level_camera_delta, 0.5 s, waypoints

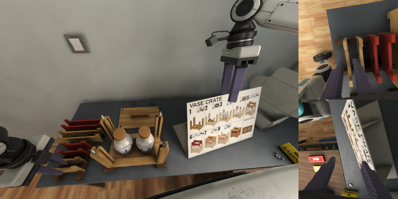R 306 266 283, 14 92 -36, 24 32 92, 60. L -358 480 82, 0 100 0, -8 0 100, 22. Base. Head -12 46. Camera 581, 0 72 69, 100 0 0

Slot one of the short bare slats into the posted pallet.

R549502547483453498500 L500500500500500500500 B500500500
